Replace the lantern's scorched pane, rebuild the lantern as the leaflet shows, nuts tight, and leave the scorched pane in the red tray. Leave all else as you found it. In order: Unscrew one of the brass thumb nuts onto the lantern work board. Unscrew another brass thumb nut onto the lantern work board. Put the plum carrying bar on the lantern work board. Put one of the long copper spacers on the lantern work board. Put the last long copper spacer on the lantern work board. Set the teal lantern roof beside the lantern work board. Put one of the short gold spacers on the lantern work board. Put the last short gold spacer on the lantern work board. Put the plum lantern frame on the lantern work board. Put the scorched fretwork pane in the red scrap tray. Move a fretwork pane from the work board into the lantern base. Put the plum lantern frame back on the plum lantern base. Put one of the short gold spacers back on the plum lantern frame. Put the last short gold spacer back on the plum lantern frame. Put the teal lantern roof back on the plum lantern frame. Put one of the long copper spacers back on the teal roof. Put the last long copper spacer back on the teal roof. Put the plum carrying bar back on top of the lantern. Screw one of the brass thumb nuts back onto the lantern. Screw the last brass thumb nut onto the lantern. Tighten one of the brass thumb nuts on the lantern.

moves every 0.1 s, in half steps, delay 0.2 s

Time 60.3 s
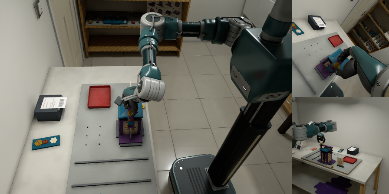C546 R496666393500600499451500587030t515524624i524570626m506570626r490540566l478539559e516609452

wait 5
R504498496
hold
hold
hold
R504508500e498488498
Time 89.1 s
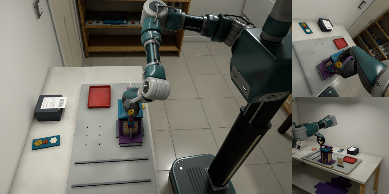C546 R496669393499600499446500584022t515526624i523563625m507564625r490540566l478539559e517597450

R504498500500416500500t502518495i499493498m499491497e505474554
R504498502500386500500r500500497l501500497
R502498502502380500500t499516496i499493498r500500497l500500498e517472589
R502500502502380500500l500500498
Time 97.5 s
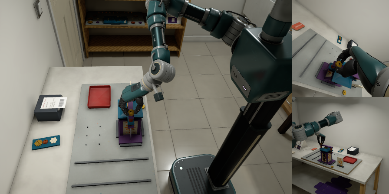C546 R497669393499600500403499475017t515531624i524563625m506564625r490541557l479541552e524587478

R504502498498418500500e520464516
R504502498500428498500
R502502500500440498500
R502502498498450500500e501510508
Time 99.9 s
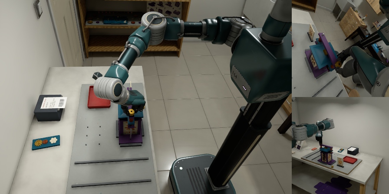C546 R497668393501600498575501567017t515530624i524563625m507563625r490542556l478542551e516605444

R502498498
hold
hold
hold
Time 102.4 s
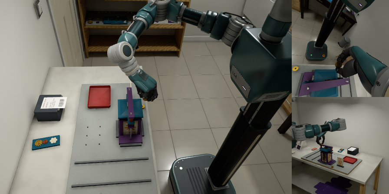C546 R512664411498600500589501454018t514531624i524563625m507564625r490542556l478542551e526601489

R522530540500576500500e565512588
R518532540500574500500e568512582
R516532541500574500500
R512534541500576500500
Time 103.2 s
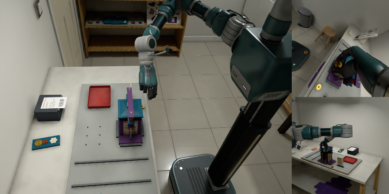C546 R517678429499600499503499400018t514531624i524563625m507564625r490542556l478542551e553605520

R498544544500576500500
R494544545500576502500
R492548545502576502500
R488552547502576502500
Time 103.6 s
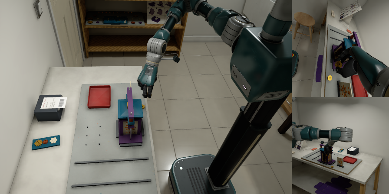C546 R516687439500600500452500412017t514531624i524563625m506563625r490542556l478542551e564608526

R486556548502576500500
R483560550500576502500
R481566548500576502500
R482574546502570502500
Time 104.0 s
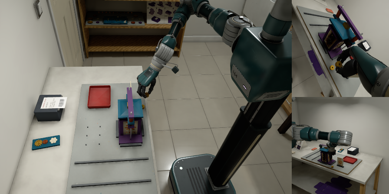C546 R513698448500600500415500448017t514531624i524563625m506563625r490542556l478542551e567612527

R484576538502560502500
R488568525502540502500
R493552513502522502500
R498530504502510500500
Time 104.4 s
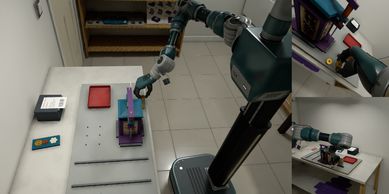C546 R509713456500600500401500486017t514531624i524563625m506563625r490542556l478542551e561619524

R502514500
R502504500
hold
hold
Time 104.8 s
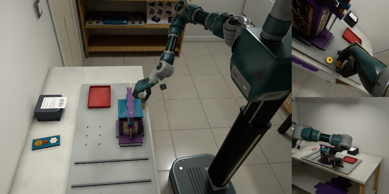C546 R509717457500600500400500491017t514531624i524563625m506563625r490542556l478542551e559622522

hold
R504504496500500502500
R506510495502500504500
R506512495
R502508498
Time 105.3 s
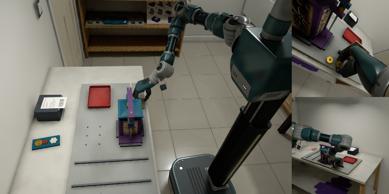C546 R509718457499600501400499491017t514531624i524563625m506563625r490542556l478542551e559622522

hold
R502500500
hold
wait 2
Rt500508498i500497500m500495498
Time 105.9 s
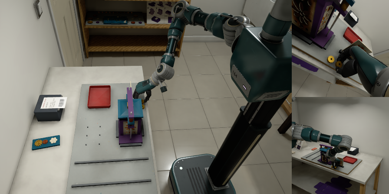C546 R509720457499600501400499491017t514531624i524563625m506563625r490542556l478542551e559623522

Rt499500500i500499500m500499500
Rt500499500i500501500m500501500
Rt500499500i500502500m500502500
Rt500499500i500502500
Rm500501500
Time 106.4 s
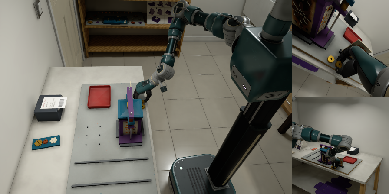C546 R509720457499600501400499491021t514528624i524564625m506565625r490542556l478542551e559623522

hold
Ri500499500
R502494498t501497500i500502500m500503500r500499502l500499502
R502482498t501496500i500503500r500499504l500499503
R502462498t501498500m500502500
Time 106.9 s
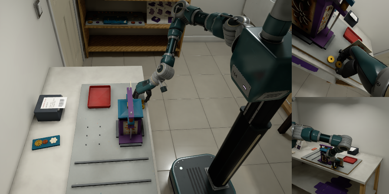C546 R509720457499600501400499491023t514528624i524565625m506566625r490542556l478542551e559623522

R502438496r500499506l501498503
R503418490l501498504
R502402484r500499505l500499502
R504396476r500500502l500500502e517464514
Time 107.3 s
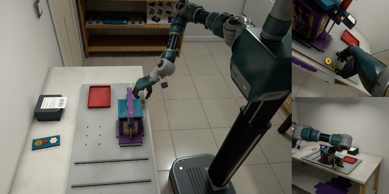C546 R509708456498600501400498491028t515525624i524568625m506569625r490541563l479539556e562619524

R505394465r500500502l500500502
R504400453500500498500
R503404445l500500502
R500410436
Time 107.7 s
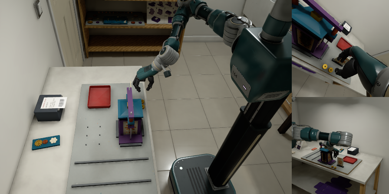C546 R510690451498600501400498491028t515525624i524568625m506569625r490540565l478539558e564614526

R495414430l501500501
R488424421
R480432416498500500500e420472445
R467446411
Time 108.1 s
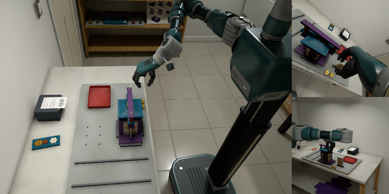C546 R509670436499600501400499491028t515525624i524568625m506569625r490540566l479539559e552610519

R455460410
R450484416500500498500e431490428
R449504429e446498437
R461522448e461510453
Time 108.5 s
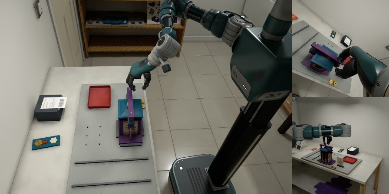C546 R501662419500600500400500491028t515525624i524568625m506569625r490540566l479539560e535606503

R477532470e479516472
R491530487e493514491
R500522496e498510498
R502508498
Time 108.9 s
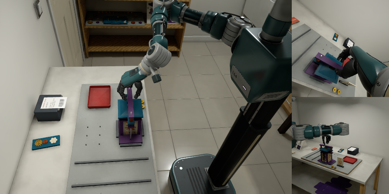C546 R495668411500600500400500491028t515525624i524568625m506569625r490540566l479539560e530608496

hold
R502500498
hold
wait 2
R502512498
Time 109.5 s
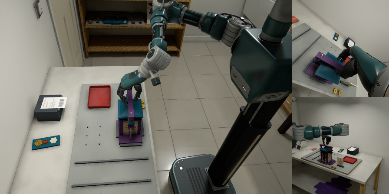C546 R494669411500600500400500491028t515525624i524568625m506569625r490540566l479539560e529608496

R502522498500498500500t500502500i500498500m500497500
R504522498t500505500i500496500m500495500
R504510498m500495500
Rt500504500i500496500m500495500
Rt500500499i499500500m500499500
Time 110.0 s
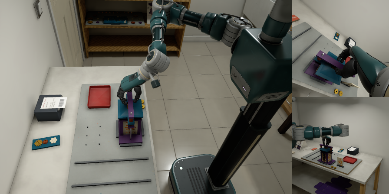C546 R494672411500600500400500490022t515528624i524566625m506565625r490540566l479539560e529610495

Rt501506498i499498499m500497498r500500499l500500499
Rt501513496i499495498m500495497r500500497l500500497
Rt501516496i499493498m500493497
Rr500500497l501500497
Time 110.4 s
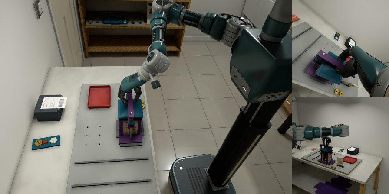C546 R494673411500600499400500490019t515530624i523564625m506563625r490540565l479539559e529610495

Rm500492497r500500497l501501498
R502494500l501501498
R502482500r500500497l500500498
R502470500l500500498
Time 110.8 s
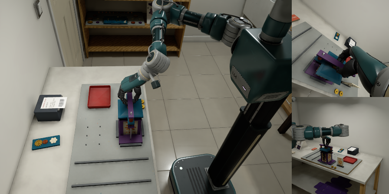C546 R494673411500600499401500490017t515531624i523564625m507563625r490540561l479540555e529610496

R502464498r500500497l500500498
R502470498
R502482498m499492497r499501498l500501498
hold
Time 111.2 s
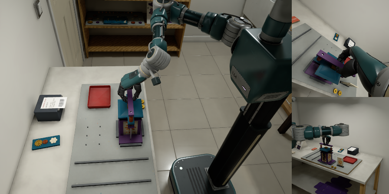C546 R494668411500600499401500490017t515531624i523563625m507563625r491540559l479540553e530608496

hold
Rr500501499l500501499
hold
hold
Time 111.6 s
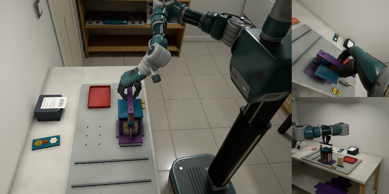C546 R494666411500600499400500490017t515531624i523564625m506563625r490542556l478542551e530608496

Rr500502499
R506496497
R513492493
R527488483
R551498467
R570512451e472504457
R578530438e466516437
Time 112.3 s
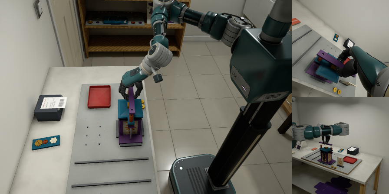C546 R498664410500600499400500490017t515531624i523564625m506563625r490543556l478542551e528607494

R576542430500500502500e462530419
R565556423e463542407
R552560419500498500500e469544403
R534564414
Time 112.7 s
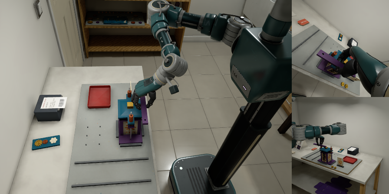C546 R513671397499600499400499490017t515531624i523564625m506563625r490543556l478542551e521613478

R522568412
R508572413
R500574416e500550418
R490576421498500502500e505542423
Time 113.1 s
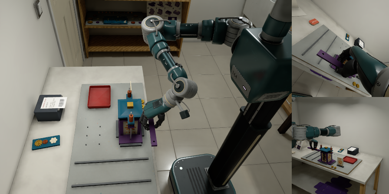C546 R519685380500600500401500489017t515531624i523564625m506563625r490543556l478542551e518623458

R485580425
R484584435
R485586447
R489572467e517538466
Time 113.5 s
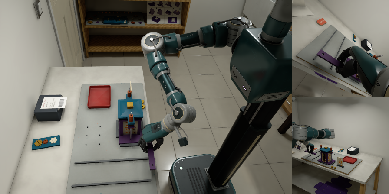C546 R517699366499600500401499489017t515531624i523564625m506563625r490543556l478542551e519630446

R494554482e512524481
R497530494
R502516500
hold
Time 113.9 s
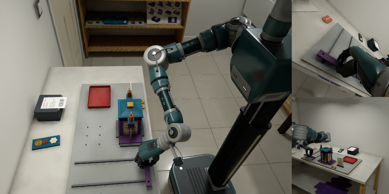C546 R514714358499600500401499489017t515531624i523564625m506563625r490543556l478542551e523639437

R502502500
hold
hold
hold
R502506500500498500500
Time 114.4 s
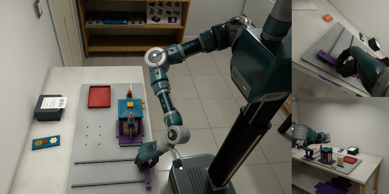C546 R514716358499600499401499489017t515531624i523564625m506563625r490543556l478542551e523640438

R502514500
R502516500
R504510498
hold
hold
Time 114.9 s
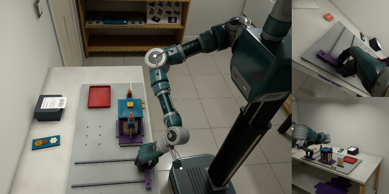C546 R514718358499600499401499488017t515531624i523564625m506563625r490543556l478542551e524641438

hold
Rt500507498i500497499m500496499
Rt499500500i500499500m500499500
Rt500499500i500501500m500501500
Rt500499500i500502500m500502500
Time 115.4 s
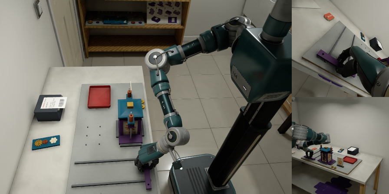C546 R514718358499600499401499488018t515530624i523564625m506564625r490543556l478542551e524641437

hold
hold
R502492500t500498500i500502500m500502500
R502480500i500501500
R498460502t500501500i500498500m500499500r500499502l500499501
